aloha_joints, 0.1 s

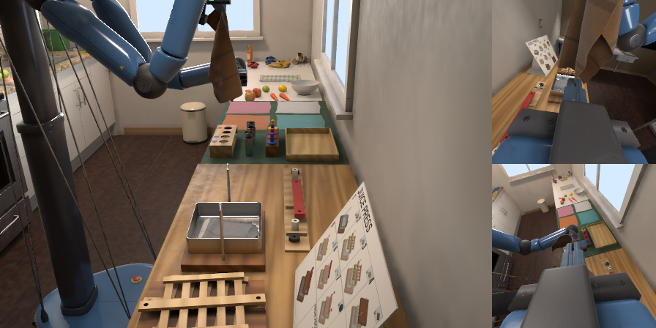R joints 9 42 114 78 -112 -26, 543 -83 625, 16 89 -42, 99 -17 0, 3. L joints -1 22 80 84 -92 -79, 559 -16 365, -4 -99 -10, -100 4 0, 2. Torso joints 842. Base. Camera 652 -1465 709, -3 92 -40, 100 2 -3
[-0.020, 0.379, 1.389, 1.473, -1.611, -1.375, 0.02, 0.151, 0.741, 1.989, 1.366, -1.961, -0.447, 0.03, 0.842, 0.000, 0.000, 0.000]

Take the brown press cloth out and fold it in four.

[-0.019, 0.379, 1.389, 1.473, -1.612, -1.375, 0.00, 0.150, 0.742, 1.988, 1.366, -1.961, -0.446, 0.00, 0.842, 0.000, 0.000, 0.000]
